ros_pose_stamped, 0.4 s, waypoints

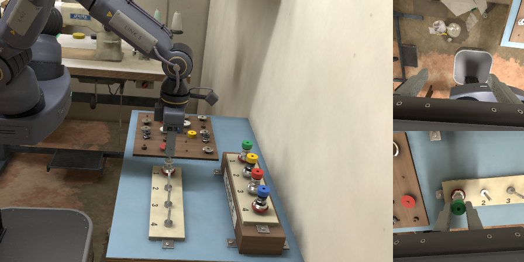R 496 -384 940, 0 0 -100, -2 -100 0, 25. L 355 206 1124, 0 0 -100, 0 -100 0, 110. Base. Camera 430 -1270 1451, 13 88 -46, 99 -9 11
right_pose: {position: {x: 0.4957, y: -0.3836, z: 0.9400}, orientation: {x: 1.000, y: -0.011, z: -0.002, w: 0.000}}
right_gripper: {position: 0.0251}
left_pose: {position: {x: 0.3553, y: 0.2059, z: 1.1238}, orientation: {x: -1.000, y: 0.000, z: 0.001, w: 0.001}}
left_gripper: {position: 0.1100}
base: {forward: 0.0000, left: 0.0000, turn_left: 0.000}

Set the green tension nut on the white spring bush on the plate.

right_pose: {position: {x: 0.4954, y: -0.3831, z: 0.9301}, orientation: {x: 1.000, y: -0.011, z: -0.001, w: 0.000}}
right_gripper: {position: 0.0154}
left_pose: {position: {x: 0.3553, y: 0.2058, z: 1.1238}, orientation: {x: -1.000, y: 0.000, z: 0.001, w: 0.000}}
